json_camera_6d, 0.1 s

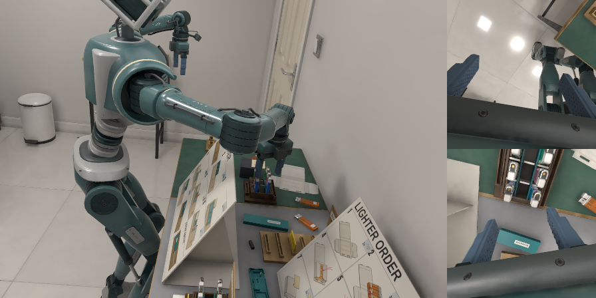R 145 76 1165, -13 85 51, 90 -12 43, 67. L -196 -357 1577, -11 88 46, 36 46 -81, 110. Base. Camera 708, 11 -88 -46
{"right": {"position": [0.145, 0.076, 1.165], "rotation": [-0.423, -0.515, 0.746, 0.896, -0.117, 0.428], "gripper": 0.067}, "left": {"position": [-0.196, -0.357, 1.577], "rotation": [0.927, -0.078, 0.367, 0.359, 0.462, -0.811], "gripper": 0.110}, "base": [0.000, 0.000, 0.000]}

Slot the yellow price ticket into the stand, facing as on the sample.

{"right": {"position": [0.153, 0.094, 1.140], "rotation": [-0.548, -0.509, 0.664, 0.823, -0.185, 0.537], "gripper": 0.073}, "left": {"position": [-0.196, -0.356, 1.578], "rotation": [0.927, -0.078, 0.367, 0.360, 0.462, -0.811], "gripper": 0.110}, "base": [0.000, 0.000, 0.000]}
